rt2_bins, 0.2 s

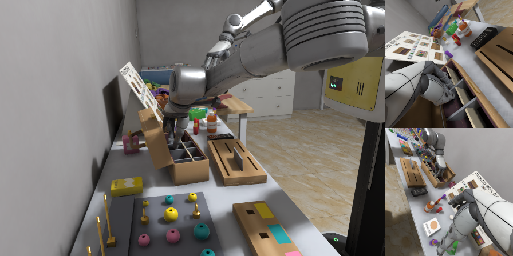R 422 -392 204, 0 0 -100, 82 57 0, 104, tips 9 -10 133, 25 112 135, 7 113 135, -11 113 131. L 647 -41 53, 18 0 -98, -8 100 -2, 0, tips 17 -42 134, 26 -58 136, 7 -58 135, -11 -47 60. Base. Camera 698 730 354, -13 -94 -31, -99 15 -3

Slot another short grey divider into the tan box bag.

0 128 128 128 128 128 128 0 128 128 128 128 128 128 128 128 128 128 128 128 128 128 128 128 128 128 250 128 130 128 128 127 128 128 127 128 128 128 128 128 128 128
